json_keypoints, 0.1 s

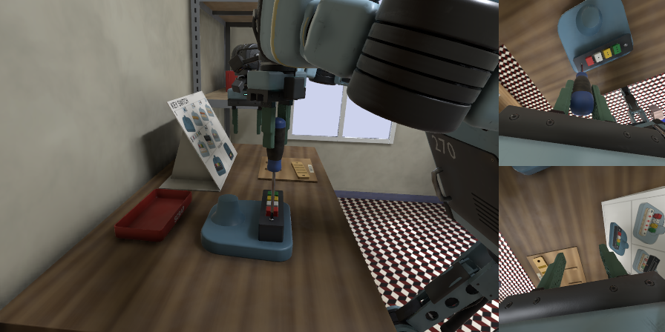R 575 -257 182, -1 0 -100, 100 1 -1, 58. L 488 94 237, -1 0 -100, -60 -80 1, 29. Base. Camera 487 644 364, 8 -95 -31, -100 -9 2
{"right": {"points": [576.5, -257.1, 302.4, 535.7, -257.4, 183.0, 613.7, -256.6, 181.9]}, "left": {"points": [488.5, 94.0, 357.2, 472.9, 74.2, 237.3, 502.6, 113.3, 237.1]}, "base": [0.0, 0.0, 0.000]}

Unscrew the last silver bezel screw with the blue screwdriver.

{"right": {"points": [576.8, -257.2, 302.7, 536.1, -257.4, 183.2, 614.1, -256.7, 182.2]}, "left": {"points": [489.4, 94.2, 353.2, 484.4, 84.8, 233.2, 493.0, 102.8, 233.1]}, "base": [0.1, 0.1, 0.000]}
